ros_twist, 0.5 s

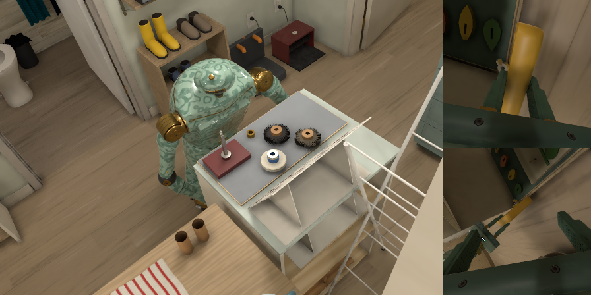R 362 -32 248, 30 77 -57, -21 -53 -82, 110. L 364 258 157, 23 2 -97, -97 -9 -24, 29. Base. Camera 1426 -504 2113, -61 24 -76, 52 84 -15

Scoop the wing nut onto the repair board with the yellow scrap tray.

right_twist: {linear: {x: 0.000, y: 0.000, z: 0.000}, angular: {x: 0.00, y: 0.00, z: 0.00}}
right_gripper: {position: 0.110}
left_twist: {linear: {x: 0.002, y: 0.001, z: -0.003}, angular: {x: 0.00, y: -0.05, z: 0.00}}
left_gripper: {position: 0.019}
cmd_vel: {linear: {x: 0.000, y: 0.000}, angular: {z: 0.000}}
